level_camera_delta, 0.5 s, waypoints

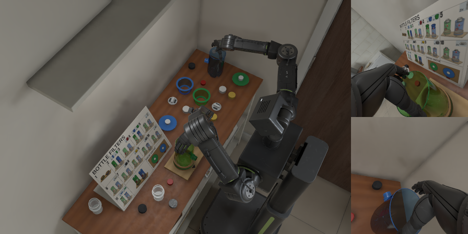R 240 1527 1375, 0 100 0, -30 0 95, 81, tips 12 -20 98, 18 99 99, 3 99 100, -10 100 96, -24 97 79. L 48 1506 788, 0 100 0, 76 0 65, 81, tips 13 11 103, 18 -90 104, 3 -88 105, -10 -84 102, -23 -84 88. Base. Camera 1704, 0 85 53, 100 0 0

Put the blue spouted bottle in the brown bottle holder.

R500500500t500505503i500492505m500495503r500494504l500494504 L500504500500500500492t500494502i499503501m500502500r500502501l500499500 B500500500
